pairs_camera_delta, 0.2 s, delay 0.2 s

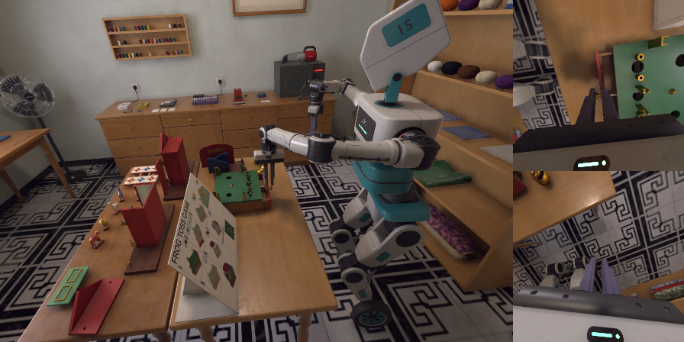R 322 -214 1379, 4 85 53, 43 -49 76, 15. L 62 55 1162, 5 85 53, -99 9 -6, 14. Base. Camera 759, -5 -85 -53

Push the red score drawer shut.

R: position x=+0 y=+0 z=-1 rotation rx=+0.0 ry=+0.0 rz=+0.0 | L: position x=+28 y=+14 z=+7 rotation rx=+0.0 ry=+0.1 rz=-0.2 grip=-14 | base forward=+0 left=+0 turn_left=+0.0
